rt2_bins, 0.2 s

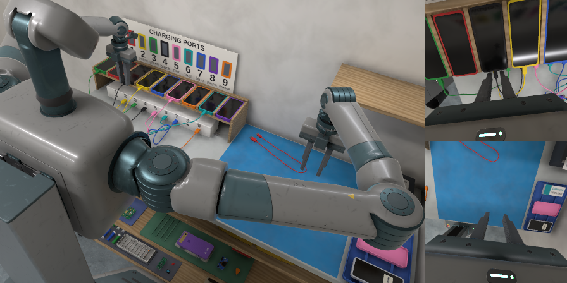R 500 -489 1098, 0 0 -100, -1 -100 0, 40. L 698 417 983, 0 0 -100, 0 -100 0, 23. Base. Camera -280 -501 1839, 66 31 -68, 47 -88 6

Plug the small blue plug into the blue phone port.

0 128 128 128 128 128 128 176 126 128 133 128 128 128 210 128 128 128
